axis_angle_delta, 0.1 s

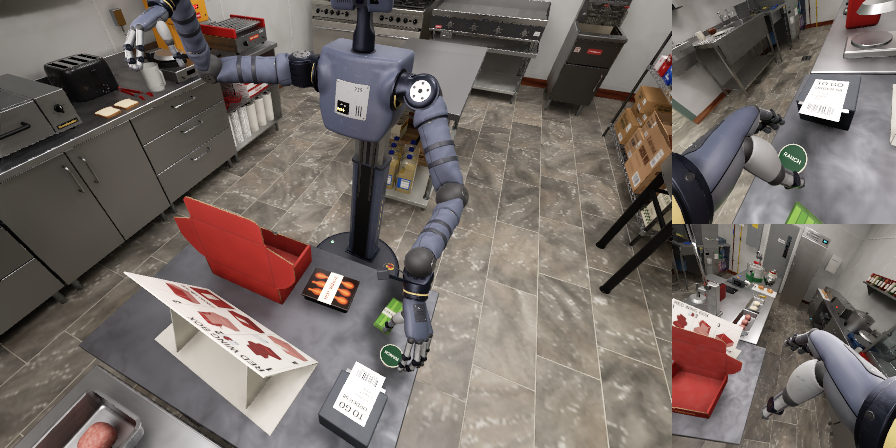R 520 -360 562, 23 29 -93, 97 -8 21, 96, tips 15 -12 123, 21 106 124, 4 106 125, -13 107 122, -28 104 102. L 685 435 81, 29 -23 -93, -71 -71 -5, 88, tips 15 4 124, 21 -99 126, 4 -99 125, -12 -99 122, -28 -102 104. Base. Camera 1053 475 845, -62 -35 -70, -50 87 0

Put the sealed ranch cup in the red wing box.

right thumb: 0.0 0.0 0.0; index: 0.0 0.0 0.0
left position: 0.0 0.0 -2.6; rotation: 0.36 -0.93 -0.06 0.3; gripper: 8.0; thumb: 0.0 -0.5 0.0; index: 0.0 0.5 0.0; middle: 0.0 0.5 0.0; ring: 0.0 0.5 0.0; little: 0.0 0.2 0.1
base: 0.0 0.0 0.0
